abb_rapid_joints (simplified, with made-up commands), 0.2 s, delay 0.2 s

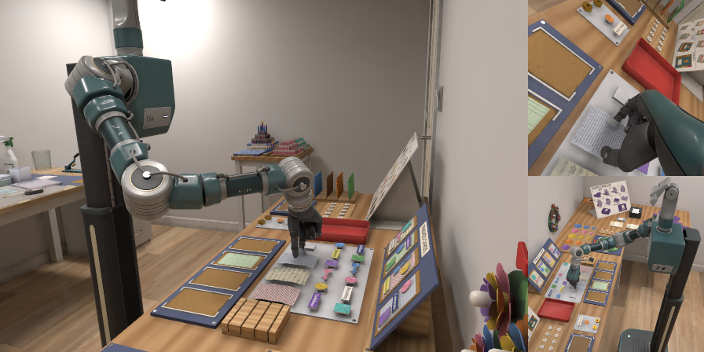R joints 42 25 -52 79 67 -74 -51, 530 -40 28, -1 -17 -99, 5 98 -17, 25, tips 15 19 124, 15 75 125, 6 44 73, -10 40 65, -21 39 59. Torso joints 777. Base. Camera 740 -919 420, -31 93 -21, 95 31 -4
MoveAbsJ [42.1,25.4,-52.4,79.3,67.1,-74.0,-51.3], v10, fine, tool0;
g_MoveTo 25.3;
Set_thumb [15.4,19.3,124.2];
Set_index [15.0,75.3,125.3];
Set_middle [6.1,43.8,73.2];
Set_ring [-9.8,40.0,65.4];
Set_little [-21.2,39.2,58.7];
Set_torso [776.6];
Set_base [0.0,0.0,0.0];

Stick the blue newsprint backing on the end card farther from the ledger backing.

MoveAbsJ [41.9,25.3,-52.4,79.2,67.0,-73.8,-51.3], v10, fine, tool0;
g_MoveTo 15.8;
Set_thumb [15.0,26.4,124.3];
Set_index [14.9,68.3,125.3];
Set_middle [6.1,43.9,74.2];
Set_ring [-9.8,40.0,66.9];
Set_little [-21.1,39.1,60.2];
Set_base [-0.1,0.0,0.0];
